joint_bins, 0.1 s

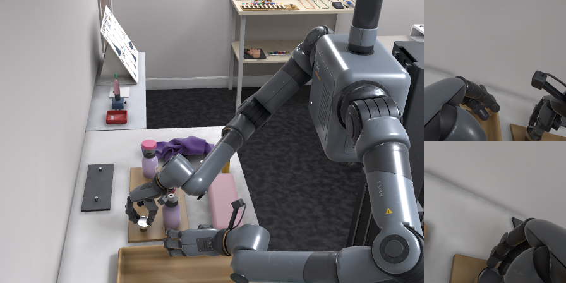R joints 39 9 -61 70 1 -78 88, 605 22 53, 1 -1 -100, 94 -35 1, 24, tips 16 27 123, 25 66 124, 6 69 124, -13 41 60. L joints -8 64 -30 108 -110 -1 -128, 474 165 133, 29 -81 -50, -94 -34 0, 72, tips 16 -2 124, 28 -91 124, 6 -91 124, -17 -91 121. Torso joints 754. Base. Camera 439 1154 1002, -2 -86 -51, -100 1 2

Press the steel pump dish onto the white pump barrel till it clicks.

128 129 130 133 128 124 126 25 127 125 129 128 130 128 128 130 128 128 129 127 128 128 128 128 128 128 128 192 128 128 128 128 128 128 128 128 128 128 128 128 128 128 128 128
